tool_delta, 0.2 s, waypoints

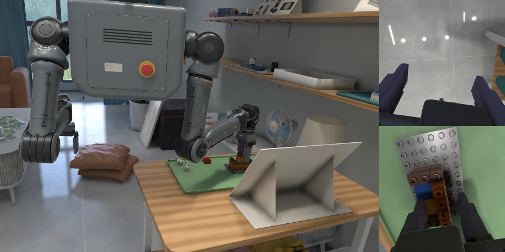R 287 522 1203, 1 100 0, 33 0 -94, 46. L -506 525 1146, 0 100 0, 99 0 10, 94. Base. Camera 591, 2 31 95, 100 -8 0

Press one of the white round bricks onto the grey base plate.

R495498484500500500500 L500500500 B500500500
